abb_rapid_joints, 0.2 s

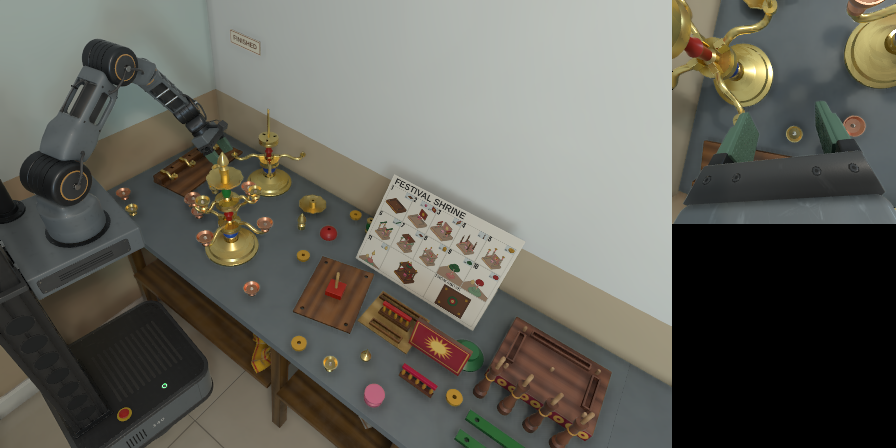R joints -21 44 99 -56 44 -57, 565 74 941, 32 -50 -80, -85 -53 0, 71. Torso joints 575. Base. Camera -99 -1030 1879, 55 46 -70, 71 -70 9
MoveAbsJ [-20.7,44.2,98.7,-56.4,44.4,-57.3], vmax, fine, tool0;
g_MoveTo 71.2;
Set_torso [575.4];
Set_base [0.0,0.0,0.0];

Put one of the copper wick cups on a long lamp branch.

MoveAbsJ [-21.7,45.4,103.3,-51.1,42.0,-50.3], vmax, fine, tool0;
g_MoveTo 66.9;
